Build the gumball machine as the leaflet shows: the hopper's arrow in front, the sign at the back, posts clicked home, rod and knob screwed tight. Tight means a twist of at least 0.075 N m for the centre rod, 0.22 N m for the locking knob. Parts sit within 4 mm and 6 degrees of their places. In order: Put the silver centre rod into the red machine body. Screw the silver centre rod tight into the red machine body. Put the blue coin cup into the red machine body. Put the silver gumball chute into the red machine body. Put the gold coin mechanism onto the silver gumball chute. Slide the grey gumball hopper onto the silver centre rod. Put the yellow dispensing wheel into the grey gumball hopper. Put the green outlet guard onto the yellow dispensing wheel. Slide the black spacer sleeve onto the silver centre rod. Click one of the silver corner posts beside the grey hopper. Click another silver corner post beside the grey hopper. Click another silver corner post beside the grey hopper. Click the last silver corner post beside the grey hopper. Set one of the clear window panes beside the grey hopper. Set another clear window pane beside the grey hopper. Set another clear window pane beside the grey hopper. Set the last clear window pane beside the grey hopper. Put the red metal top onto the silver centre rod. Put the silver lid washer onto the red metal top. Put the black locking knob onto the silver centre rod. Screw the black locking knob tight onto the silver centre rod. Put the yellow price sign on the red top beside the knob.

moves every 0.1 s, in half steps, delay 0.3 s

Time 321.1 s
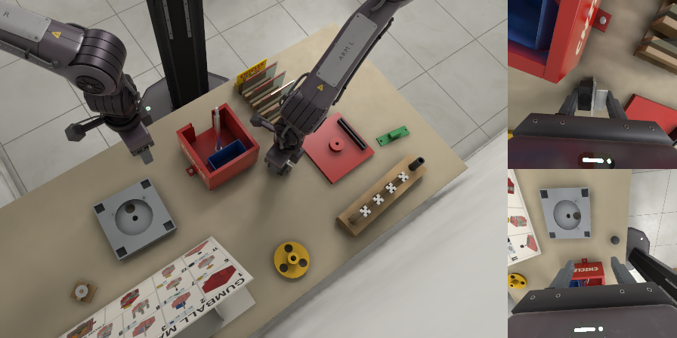C569 R451704335501600500442500582070e385604351 L534748345500600500559500580049e572632390

L484410531500456500500
L473416547500446500500e522472522
L461436563501440498500e514480514
L449454569501436498500
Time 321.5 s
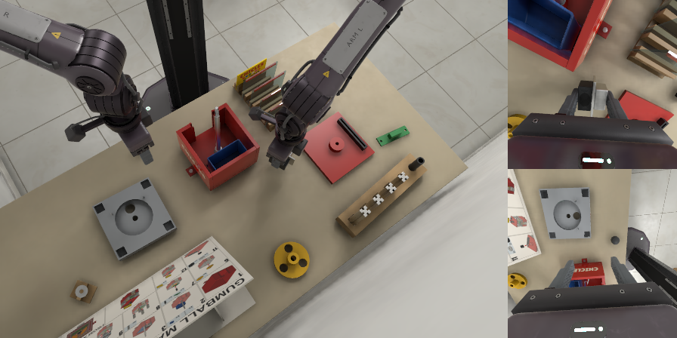C569 R451704334501600500442500582070e385604351 L533733346500600499545501589049e578626395

L437460562500436500500
L430460552502438501500e478484471
L420458545502438501500e461454447
Re503502499 L412456535500440500500e446448437
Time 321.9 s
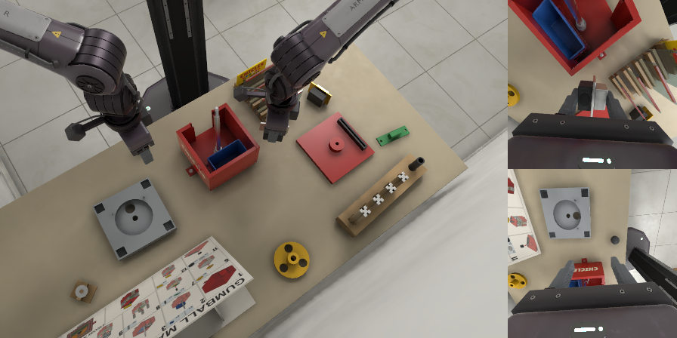C569 R451704335501600500442500582070e385604351 L523720360501600499500501600049e580624397

L408456523500446500500e431452435
L405458509502456501500e418442436
L406472493502474501500e412454441
L411494482e413486450
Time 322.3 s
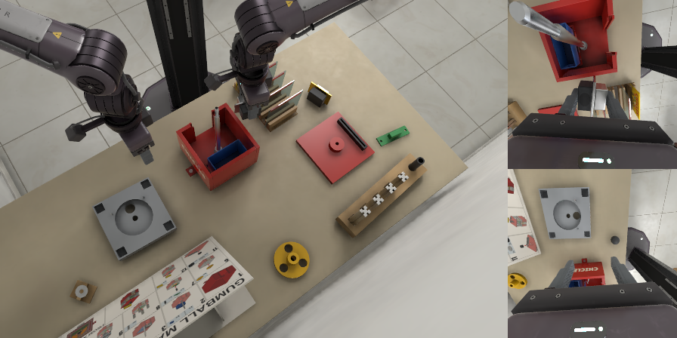C569 R451704334501600500442500582070e385604351 L505711368500600499456501590049e568613385

L435536486e433522463
L464570493e458550477
L488566497e482554488
L500546500e494540498
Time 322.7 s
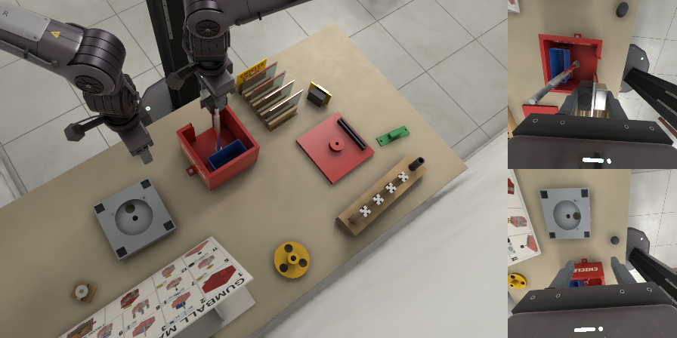C569 R451704335501600500442500582070e385604351 L485707366500600500443500582049e550609373

L502522504
L501504503
hold
hold
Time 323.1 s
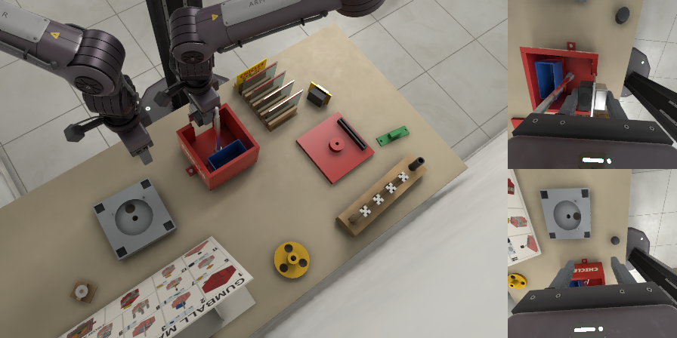C569 R451704334501600500442500582070e385604351 L482721365500600500442500582049e547618372

hold
hold
L503500502
L505500503
